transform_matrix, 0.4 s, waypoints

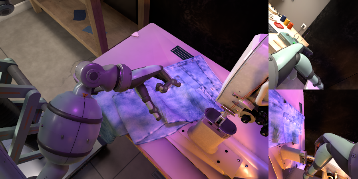R 428 -568 245, 20 -80 -57, 97 24 0, 71, tips 15 -12 123, 15 106 124, 6 44 74, -10 41 66. L 536 81 386, 59 -77 -25, -78 -62 6, 96, tips 15 12 123, 21 -106 124, 4 -106 125, -13 -107 122. Camera 193 -689 685, 37 39 -84, 72 -69 -1
right matrix: -0.137 0.970 0.201 0.428 0.549 0.243 -0.800 -0.568 -0.825 0.001 -0.566 0.245; gripper: 0.071; thumb: 0.015 -0.012 0.123; index: 0.015 0.106 0.124; middle: 0.006 0.044 0.074; ring: -0.010 0.041 0.066
left matrix: 0.203 -0.782 0.590 0.536 -0.156 -0.621 -0.769 0.081 0.967 0.064 -0.248 0.386; gripper: 0.096; thumb: 0.015 0.012 0.123; index: 0.021 -0.106 0.124; middle: 0.004 -0.106 0.125; ring: -0.013 -0.107 0.122

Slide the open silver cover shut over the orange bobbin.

right matrix: -0.139 0.970 0.201 0.426 0.549 0.244 -0.799 -0.567 -0.824 -0.001 -0.566 0.248; gripper: 0.072; thumb: 0.015 -0.013 0.123; index: 0.015 0.105 0.124; middle: 0.006 0.044 0.075
left matrix: 0.202 -0.781 0.590 0.537 -0.156 -0.621 -0.768 0.081 0.967 0.063 -0.248 0.386
